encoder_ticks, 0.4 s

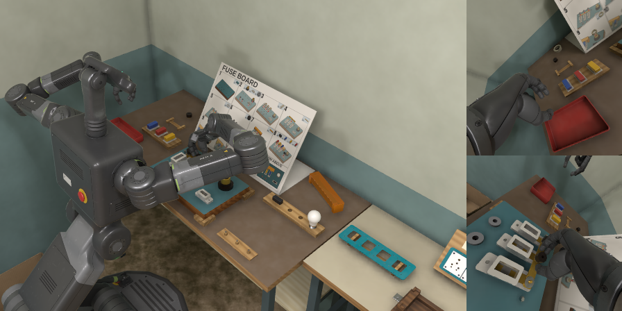R joints 108 29 -109 103 115 -41 -28, 428 12 79, 0 0 -100, -1 100 0, 31, tips 15 24 125, 23 70 126, 6 70 125, -10 40 66, -21 40 59. L joints 141 103 -113 131 78 -79 29, 363 407 172, 0 0 -100, -100 0 0, 32, tips 15 -23 124, 24 -70 125, 7 -70 125, -10 -40 66, -21 -39 59. Torso joints 223. Base. Camera -507 -1193 1272, 53 58 -62, 74 -67 1
3274,2376,807,3221,3352,1586,1725,31,15,24,125,23,70,126,6,70,125,-10,40,66,-21,40,59,3653,3222,759,3533,2939,1145,2377,32,15,-23,124,24,-70,125,7,-70,125,-10,-40,66,-21,-39,59,223,0,0,2048

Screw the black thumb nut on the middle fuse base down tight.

3162,2262,947,2984,3512,1200,1149,31,15,24,125,23,70,126,6,69,125,-10,40,65,-21,39,59,3654,3222,760,3532,2940,1145,2376,32,15,-23,124,24,-70,125,7,-70,125,-10,-40,66,-21,-39,59,223,0,0,2048
